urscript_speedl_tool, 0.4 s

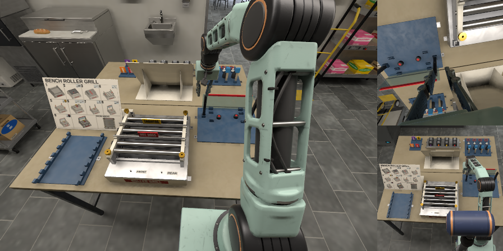R 75 490 643, -2 97 26, -100 -1 -6, 32. Base. Head 3 50. Camera 717, 0 76 65, 100 0 0

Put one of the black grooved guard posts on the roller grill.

speedl(in_tool([-0.010, -0.045, 0.046, 0.08, -0.06, 0.22]), a=5)
rq_move(195)
set_base([0.000, 0.000, 0.000])
set_head([0.00, 0.00])
